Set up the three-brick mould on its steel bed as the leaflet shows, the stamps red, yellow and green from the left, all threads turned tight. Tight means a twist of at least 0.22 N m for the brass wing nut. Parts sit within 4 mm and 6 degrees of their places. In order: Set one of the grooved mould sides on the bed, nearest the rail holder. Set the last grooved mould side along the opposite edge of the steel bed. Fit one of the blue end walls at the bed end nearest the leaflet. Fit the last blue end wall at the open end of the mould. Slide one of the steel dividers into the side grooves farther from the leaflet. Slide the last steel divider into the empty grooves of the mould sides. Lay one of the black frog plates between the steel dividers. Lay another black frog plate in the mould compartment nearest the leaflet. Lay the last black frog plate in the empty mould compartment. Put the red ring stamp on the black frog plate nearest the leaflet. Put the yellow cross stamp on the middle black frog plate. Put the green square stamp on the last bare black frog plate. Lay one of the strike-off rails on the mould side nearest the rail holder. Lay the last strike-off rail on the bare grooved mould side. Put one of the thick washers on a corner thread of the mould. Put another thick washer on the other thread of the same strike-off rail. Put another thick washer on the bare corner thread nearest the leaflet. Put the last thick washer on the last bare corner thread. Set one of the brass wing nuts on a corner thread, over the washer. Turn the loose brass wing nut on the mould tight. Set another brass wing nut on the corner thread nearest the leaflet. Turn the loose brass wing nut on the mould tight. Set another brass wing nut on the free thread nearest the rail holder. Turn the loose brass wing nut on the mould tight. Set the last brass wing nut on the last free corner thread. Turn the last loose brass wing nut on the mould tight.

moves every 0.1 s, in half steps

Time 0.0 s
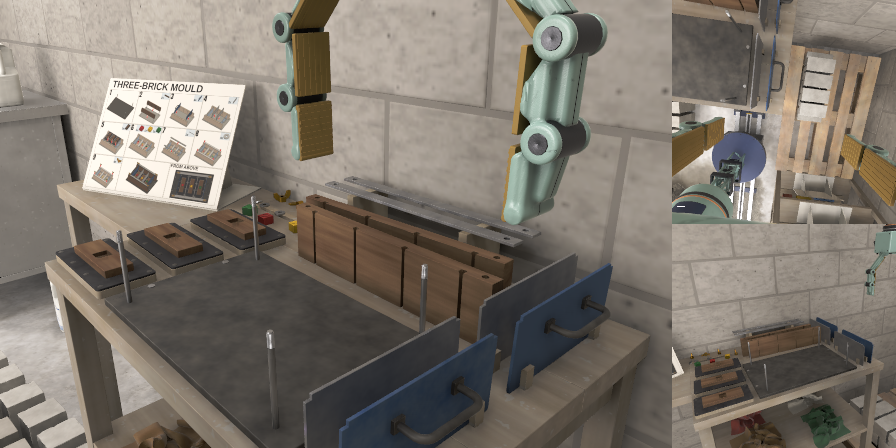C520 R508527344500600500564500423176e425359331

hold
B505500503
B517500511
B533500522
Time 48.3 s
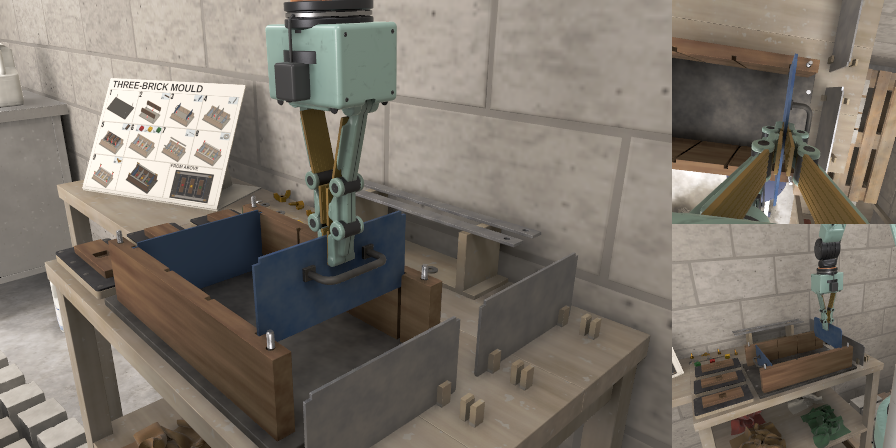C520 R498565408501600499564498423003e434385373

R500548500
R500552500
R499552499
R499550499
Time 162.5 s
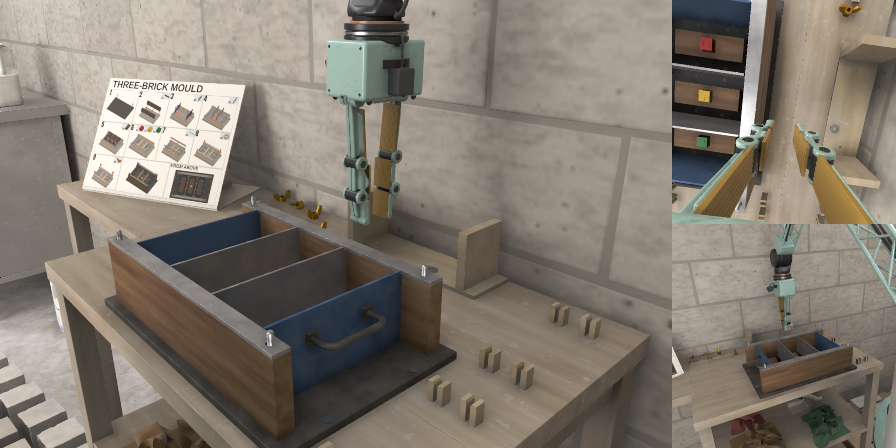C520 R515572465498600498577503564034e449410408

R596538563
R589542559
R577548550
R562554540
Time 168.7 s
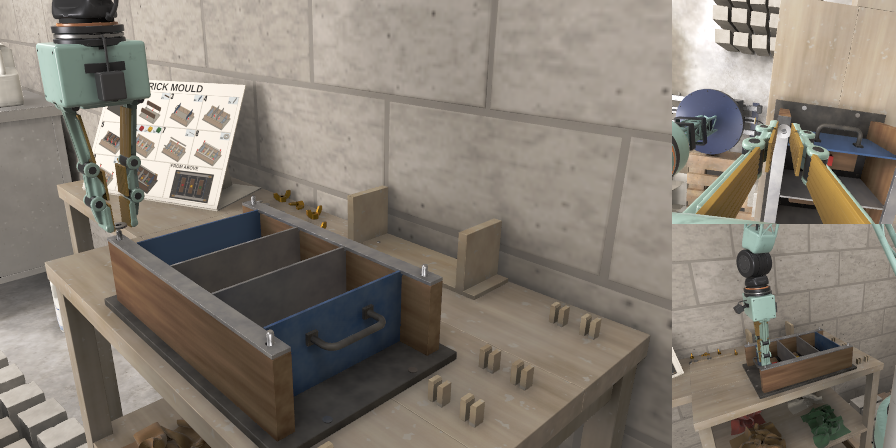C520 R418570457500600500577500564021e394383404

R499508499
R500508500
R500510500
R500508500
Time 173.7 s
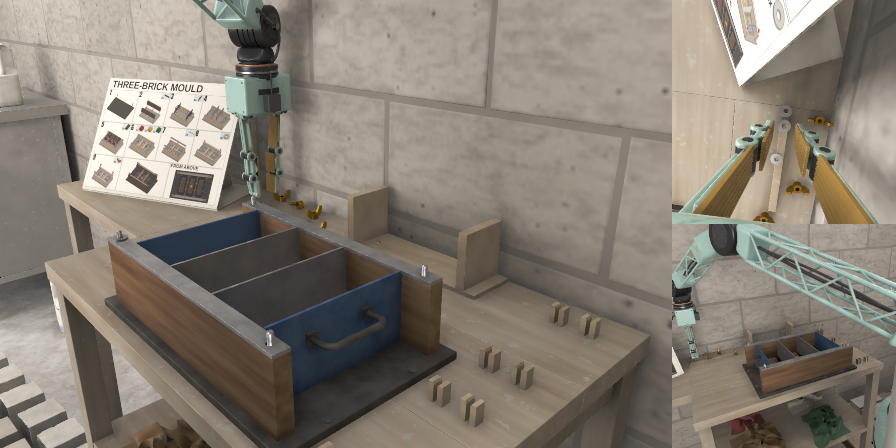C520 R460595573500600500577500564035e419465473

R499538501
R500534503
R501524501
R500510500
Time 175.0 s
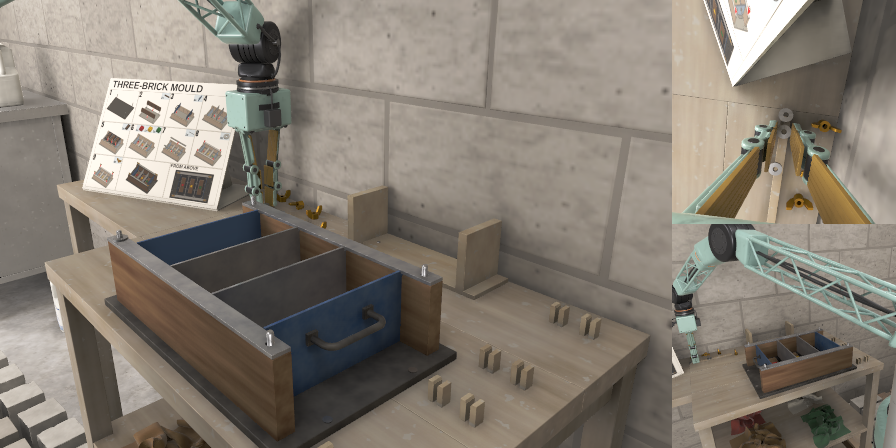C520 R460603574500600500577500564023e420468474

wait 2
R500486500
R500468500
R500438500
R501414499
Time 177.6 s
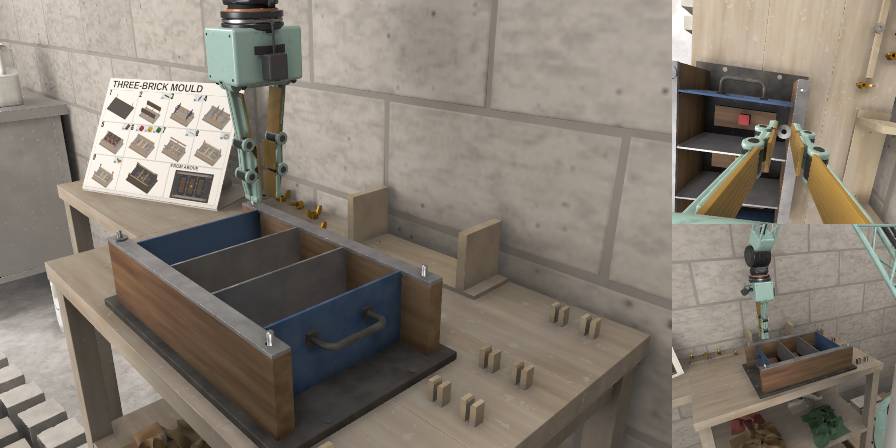C520 R470567475500600502577499564023e422395410

R511498383
R514498383
R514498383
R512498384
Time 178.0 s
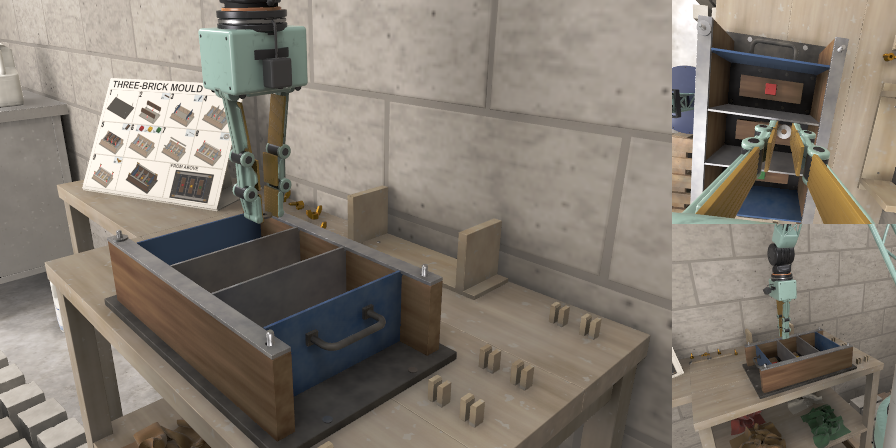C520 R473566450500600502577499564023e423388396

R511498383
R514498383
R512498381
R512498381
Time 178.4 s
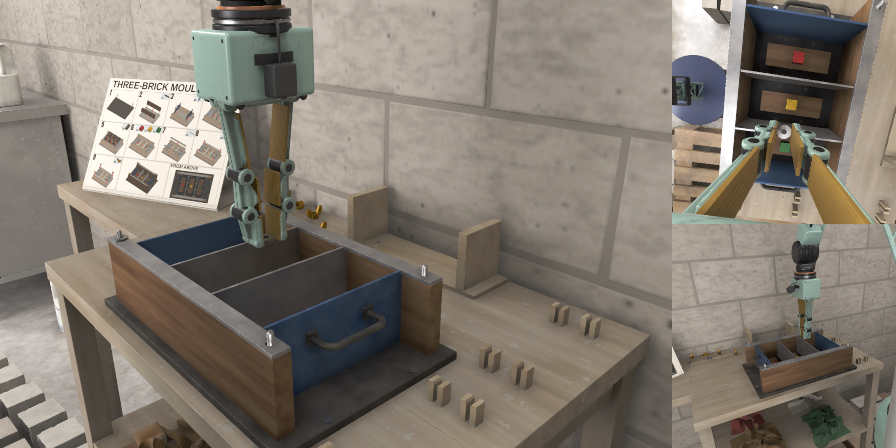C520 R475565426500600502577499564023e424383383

R511498383
R514498383
R514502383
R514506383
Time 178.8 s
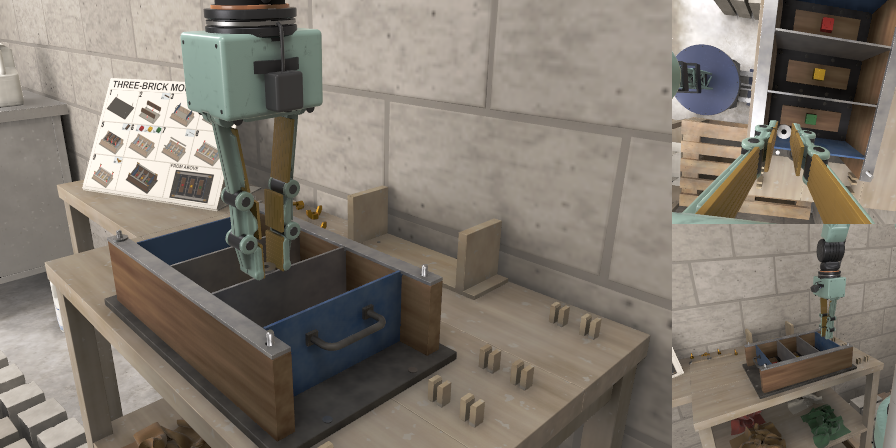C520 R478565402499600502577499564023e425380369

R512512393
R511518405
R508524436
R506526466
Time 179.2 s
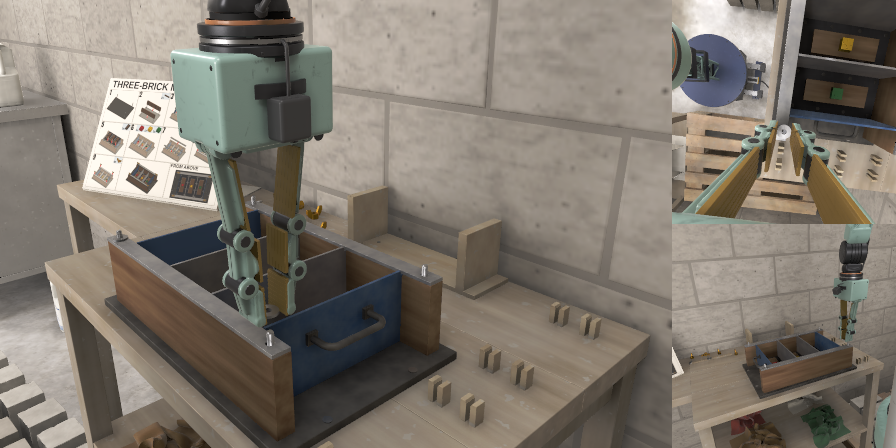C520 R480568384499600502577499564023e429380360

R503518489
hold
hold
hold
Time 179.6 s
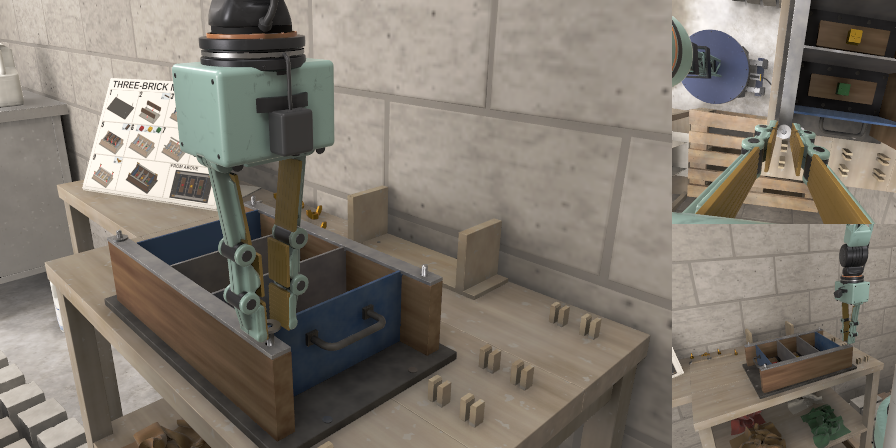C520 R480570382500600500577500564023e431381362

R501502501
R500504503
R501508501
R500510500
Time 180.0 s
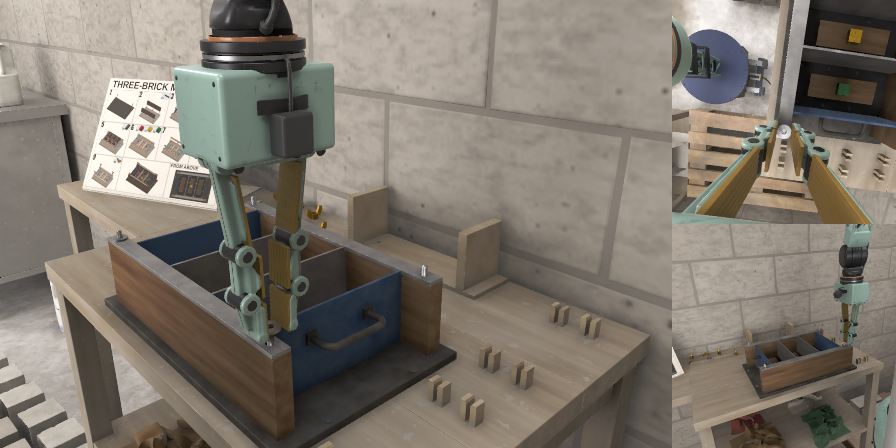C520 R480571382500600500577500564023e432381362

R500512500
R500510500
R500510500
R500510500
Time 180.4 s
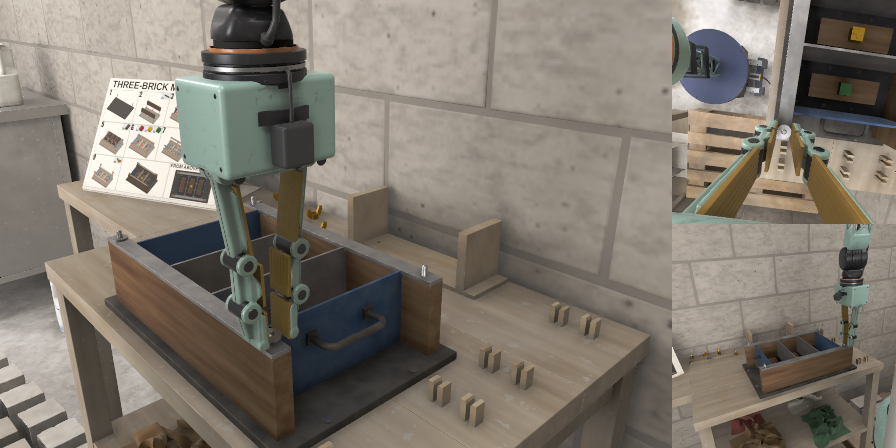C520 R480573382500600500577500564023e434382363

hold
hold
hold
hold
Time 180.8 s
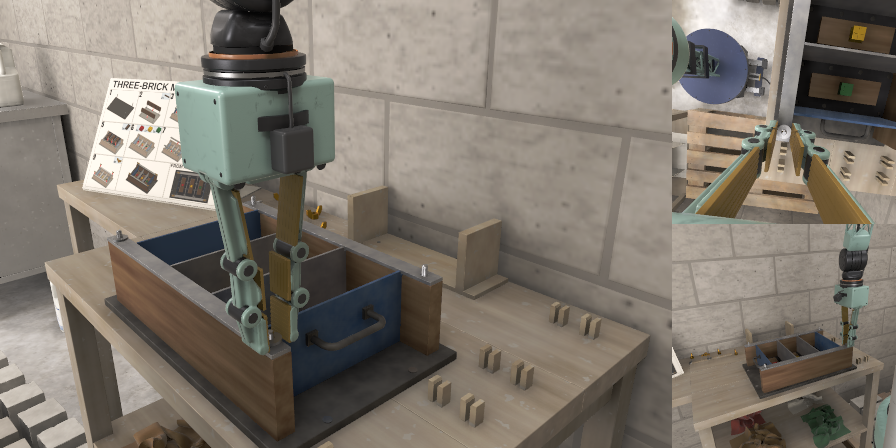C520 R480574382500600500577500564023e434383363

R500500500500500500510
R500500500500500500508
hold
hold
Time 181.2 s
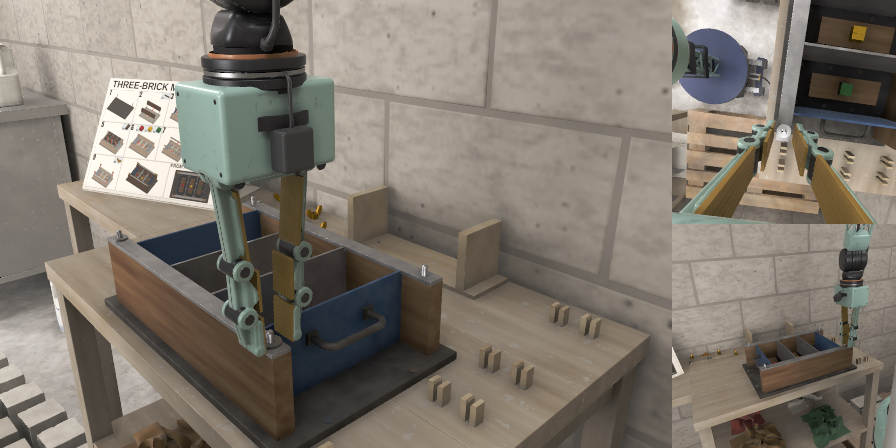C520 R480574382500600500577500564031e434383363

R500498500
R500488500
R500470500
R500442503
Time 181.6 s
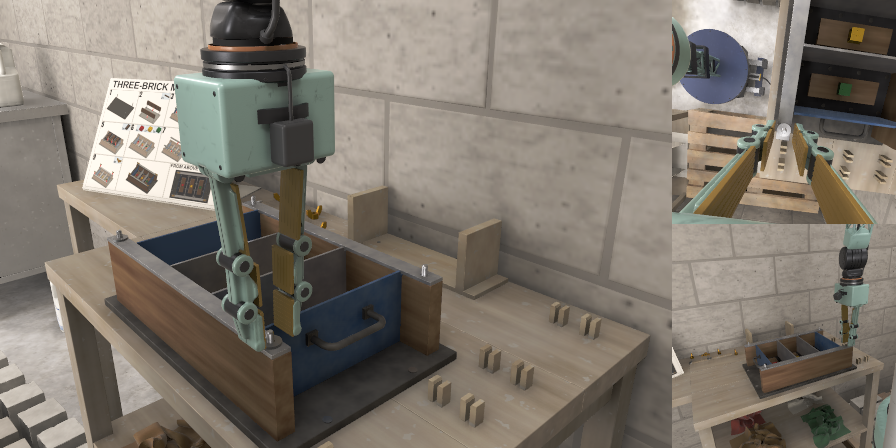C520 R480572382500600500577500564031e432381362

R499420510
R497414537
R498424566
R496450596
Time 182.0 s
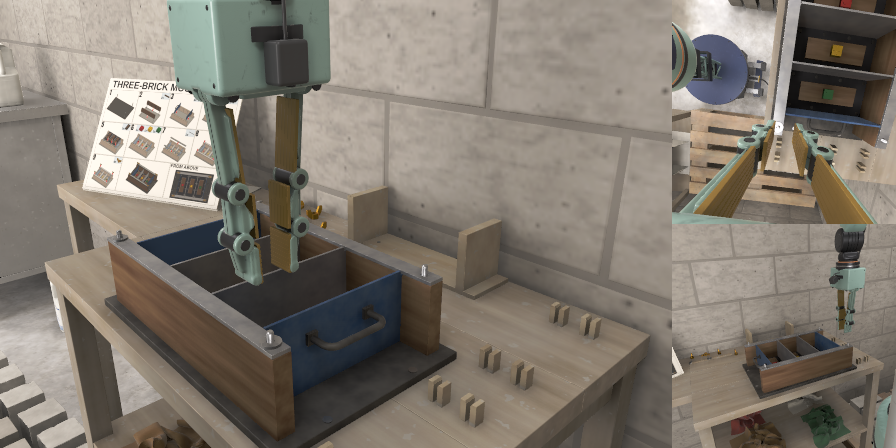C520 R480555389500600500577500564031e417375359

R495476609
R493500619
R493510619
R493516619
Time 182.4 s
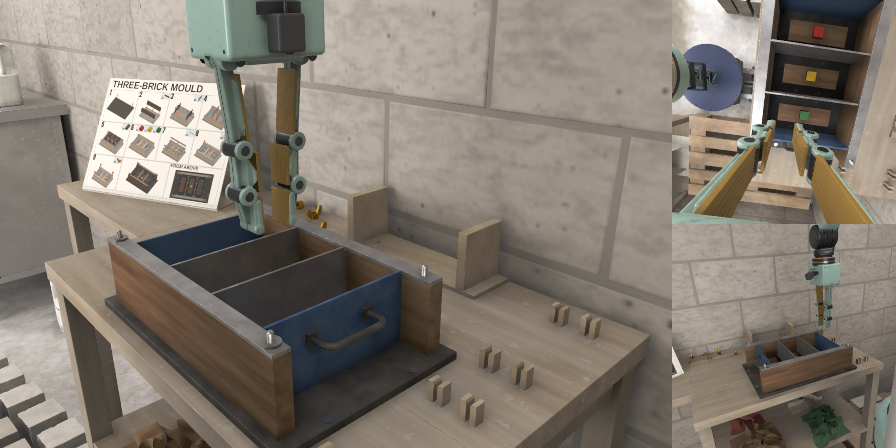C520 R479553412500600498577501564031e417377371

R493520619504500501503
R493520619504500501503
R493520619506500500503
R492520617
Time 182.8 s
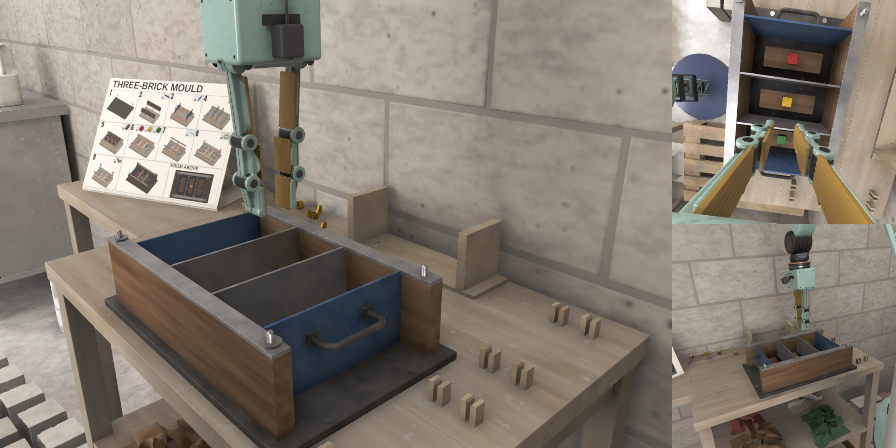C520 R477556436500600497577502564034e420383385

R493522619
R493520619
R492520617
R490520619
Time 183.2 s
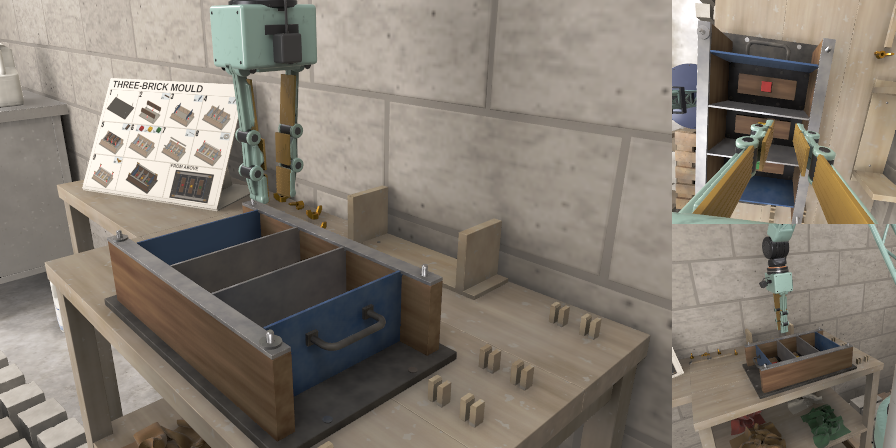C520 R476560459500600498577501564034e422390400

R493522619
R493522619
R493520619
R493520619
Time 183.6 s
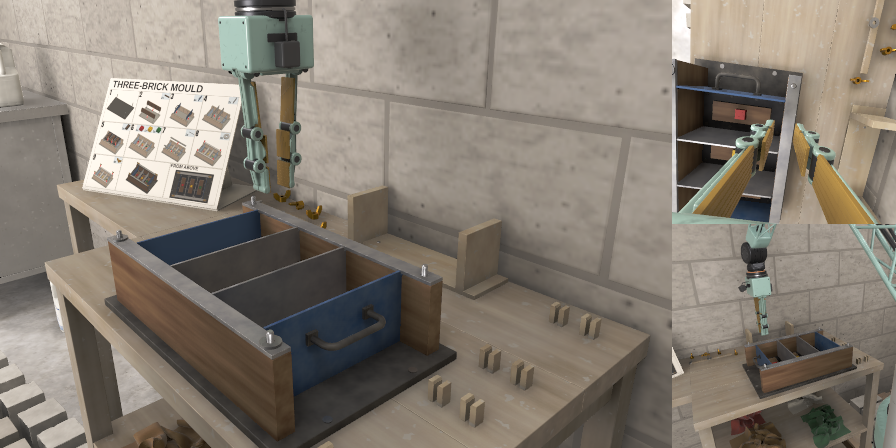C520 R474563480500600498577502564034e423399415

R493520619
R493522619
R492522617
R493522619
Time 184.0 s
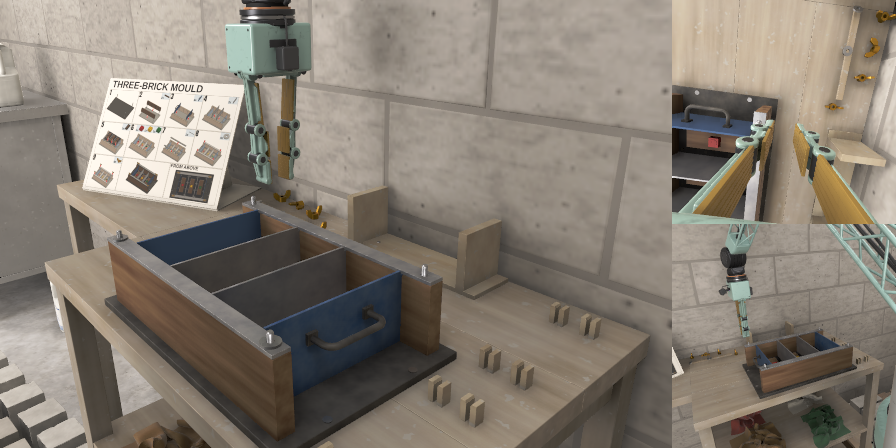C520 R473567504500600498577502564034e424410430

R493522619
R493522619
R495524617
R493528616
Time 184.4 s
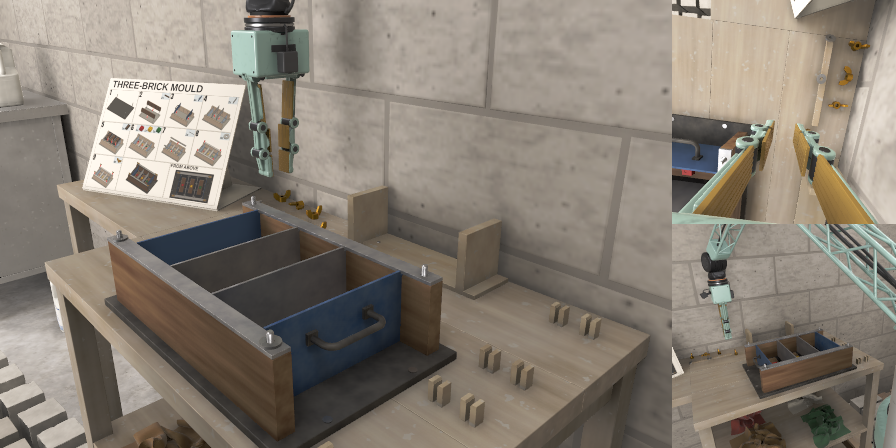C520 R471571530500600498577502564034e424424444

R495536615
R493548610
R495562600
R495576578
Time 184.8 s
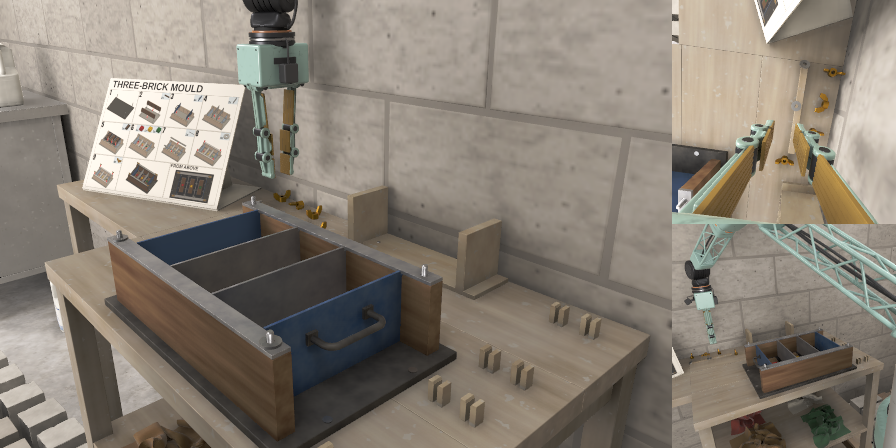C520 R470578550499600498577502564034e424443459

R495582552
R498570527
R500548511
R500522503
